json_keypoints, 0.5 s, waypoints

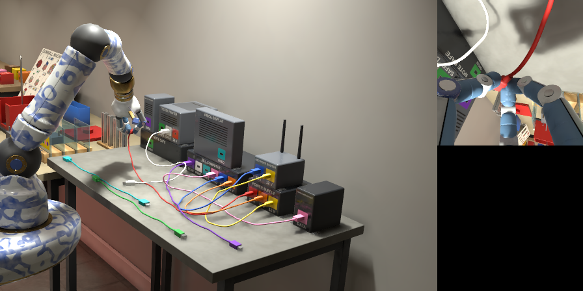R 524 272 128, 33 37 -87, -77 63 -2, 4, tips 0 -20 144, 2 1 144, -7 1 146. Base. Camera -424 -1419 653, 59 75 -28, 80 -60 6
{"arm": {"points": [484.4, 228.4, 232.2, 532.6, 264.7, 127.9, 514.4, 279.7, 127.3], "thumb": [0.0, -19.9, 144.4], "index": [2.4, 1.5, 144.5], "middle": [-6.5, 1.1, 145.8]}, "base": [0.0, 0.0, 0.000]}

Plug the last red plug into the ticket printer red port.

{"arm": {"points": [483.4, 212.1, 226.4, 549.2, 215.7, 122.5, 522.4, 262.8, 121.3], "thumb": [0.0, 7.4, 127.9], "index": [-29.5, -17.6, 110.6], "middle": [29.4, -16.9, 109.9]}}
